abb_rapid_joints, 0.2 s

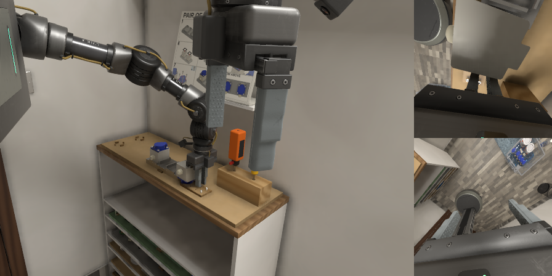R joints -27 136 36 114 -71 36 145, 442 -396 467, 0 0 -100, 0 -100 0, 110. L joints 78 13 -120 50 -57 11 -109, 621 233 41, 0 0 -100, 89 46 0, 17. Torso joints 915. Base. Camera 316 -661 570, 32 88 -35, 95 -32 5
T_ROB_R: MoveAbsJ [-27.3,135.8,36.3,113.9,-71.4,35.6,145.0], vmax, fine, tool0;
T_ROB_R: g_MoveTo 110.0;
T_ROB_L: MoveAbsJ [77.8,12.7,-120.2,49.6,-56.7,10.9,-109.1], vmax, fine, tool0;
T_ROB_L: g_MoveTo 16.7;
Set_torso [914.6];
Set_base [0.0,0.0,0.0];

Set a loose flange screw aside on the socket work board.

T_ROB_L: MoveAbsJ [77.7,12.8,-120.1,50.3,-56.6,9.9,-108.6], vmax, fine, tool0;
T_ROB_L: g_MoveTo 0.0;
